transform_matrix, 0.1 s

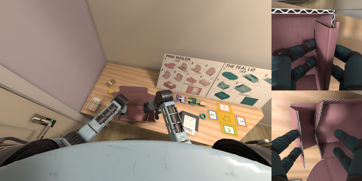R 344 -105 109, 1 18 -98, 8 98 18, 59, tips 19 -38 131, 19 38 131, -19 39 131, -19 -38 131. L 359 121 22, 1 18 -98, 7 98 18, 3, tips 19 13 129, 19 -6 127, -19 -6 127, -19 13 128. Base. Head 0 60. Camera 115 -2 775, 50 0 -86, 0 -100 0
right matrix: -0.997 0.080 0.014 0.344 0.082 0.980 0.182 -0.105 0.000 0.182 -0.983 0.109; gripper: 0.059; thumb: 0.019 -0.038 0.131; index: 0.019 0.038 0.131; middle: -0.019 0.039 0.131; ring: -0.019 -0.038 0.131
left matrix: -0.998 0.068 0.013 0.359 0.070 0.981 0.179 0.121 0.000 0.179 -0.984 0.022; gripper: 0.003; thumb: 0.019 0.013 0.129; index: 0.019 -0.006 0.127; middle: -0.019 -0.006 0.127; ring: -0.019 0.013 0.128
base: 0.000 0.000 0.000
head: 0.000 1.046

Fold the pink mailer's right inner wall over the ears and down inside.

right matrix: -0.997 0.081 0.005 0.344 0.081 0.994 0.077 -0.082 0.001 0.078 -0.997 0.096; gripper: 0.060; index: 0.019 0.039 0.131
left matrix: -0.998 0.070 0.007 0.358 0.070 0.982 0.176 0.123 0.005 0.176 -0.984 0.014; gripper: 0.000; thumb: 0.019 0.003 0.125; index: 0.019 0.005 0.122; middle: -0.019 0.004 0.122; ring: -0.019 -0.004 0.122
